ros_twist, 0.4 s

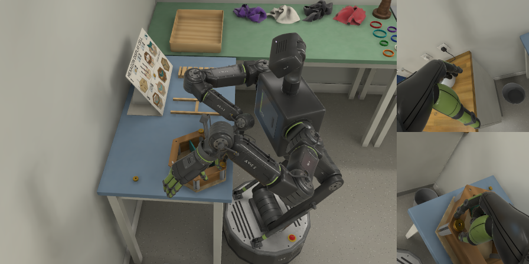R 320 75 964, 0 0 -100, 99 17 0, 11, tips 1 27 125, 29 62 126, 7 45 69, -10 42 62, -22 41 56. L 523 341 1286, -1 0 -100, -100 0 1, 96, tips 15 12 123, 21 -106 124, 4 -106 125, -13 -107 122, -28 -104 102. Base. Camera 621 955 2207, -15 -65 -75, -97 26 -3

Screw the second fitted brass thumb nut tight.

right_twist: {linear: {x: 0.000, y: 0.000, z: 0.000}, angular: {x: 0.00, y: 0.00, z: 0.00}}
right_gripper: {position: 0.000}
right_thumb: {thumb_x: 0.045, thumb_y: 0.030, thumb_z: -0.002}
right_index: {index_x: -0.022, index_y: -0.037, index_z: -0.013}
right_middle: {middle_x: 0.000, middle_y: 0.000, middle_z: 0.000}
right_ring: {ring_x: 0.000, ring_y: 0.000, ring_z: 0.000}
right_little: {little_x: 0.000, little_y: 0.000, little_z: 0.000}
left_twist: {linear: {x: 0.000, y: 0.000, z: 0.000}, angular: {x: 0.00, y: 0.00, z: 0.00}}
left_gripper: {position: 0.096}
left_thumb: {thumb_x: 0.000, thumb_y: 0.000, thumb_z: 0.000}
left_index: {index_x: 0.000, index_y: 0.000, index_z: 0.000}
left_middle: {middle_x: 0.000, middle_y: 0.000, middle_z: 0.000}
left_ring: {ring_x: 0.000, ring_y: 0.000, ring_z: 0.000}
left_little: {little_x: 0.000, little_y: 0.000, little_z: 0.000}
cmd_vel: {linear: {x: 0.000, y: 0.000}, angular: {z: 0.000}}
